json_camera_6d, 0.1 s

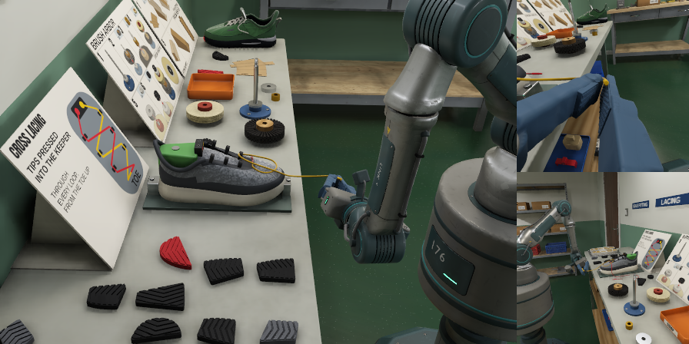R 165 24 1113, -16 -39 91, 91 30 29, 3. Base. Camera 1502, 2 -84 -54
{"arm": {"position": [0.165, 0.024, 1.113], "rotation": [0.382, -0.871, -0.308, 0.911, 0.298, 0.286], "gripper": 0.003}, "base": [0.000, 0.000, 0.000]}

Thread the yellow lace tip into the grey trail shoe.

{"arm": {"position": [0.160, 0.067, 1.143], "rotation": [0.299, -0.853, -0.427, 0.918, 0.134, 0.374], "gripper": 0.000}, "base": [0.000, 0.000, 0.000]}
